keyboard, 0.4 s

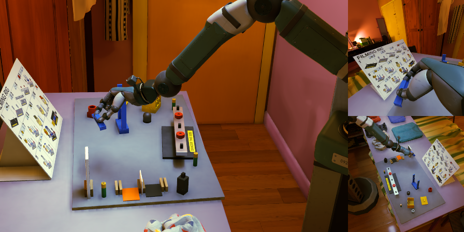R -194 685 1308, -69 66 -30, -40 0 92, 15, tips 15 26 124, 15 66 125, 7 45 64. Base. Camera 885, 2 46 89, 100 -4 0

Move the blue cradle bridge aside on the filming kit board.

> a1 s1 x15 B 0 0 -5.6
